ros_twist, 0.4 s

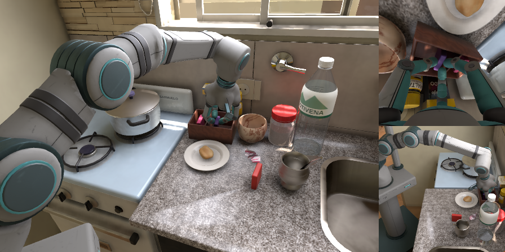R 624 456 75, -3 35 -94, -67 69 28, 15, tips 0 -22 178, 12 7 178, -13 9 178. Camera 267 -251 608, 27 77 -58, 92 -39 -9

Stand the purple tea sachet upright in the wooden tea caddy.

twist: {linear: {x: -0.004, y: -0.005, z: -0.004}, angular: {x: 0.06, y: -0.05, z: -0.02}}
gripper: {position: 0.000}
thumb: {thumb_x: 0.000, thumb_y: 0.000, thumb_z: 0.000}
index: {index_x: 0.000, index_y: 0.000, index_z: 0.000}
middle: {middle_x: 0.000, middle_y: 0.000, middle_z: 0.000}
